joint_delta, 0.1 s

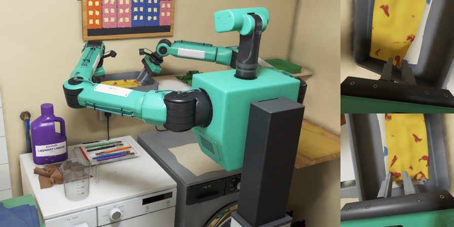R joints 95 12 -89 67 89 -61 -39, 776 61 370, 36 40 -84, 92 0 40, 24. L joints 88 40 -75 72 80 -77 -61, 799 282 373, 40 -17 -90, -91 1 -41, 21. Torso joints 781. Base. Camera -997 898 991, 80 -46 -38, -48 -88 5

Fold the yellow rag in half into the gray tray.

R512514505532492496521503 L509514505533495490518506 B500500500
